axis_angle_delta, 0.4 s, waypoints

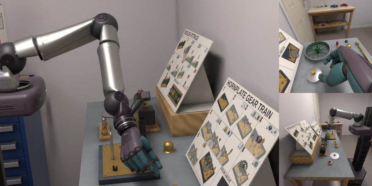R 516 -400 80, 60 -22 -77, -34 -94 0, 17, tips 15 24 125, 15 69 126, 6 43 75, -10 40 66, -21 39 60. Base. Camera 416 -1392 584, 6 96 -27, 99 -8 -6

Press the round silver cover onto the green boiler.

position: 2.3 -0.8 -2.7; gripper: 1.7; thumb: 0.0 0.0 0.0; index: 0.0 0.0 0.0; middle: 0.0 0.0 0.0; ring: 0.0 0.0 0.0; little: 0.0 0.0 0.0
base: 0.0 0.0 0.0
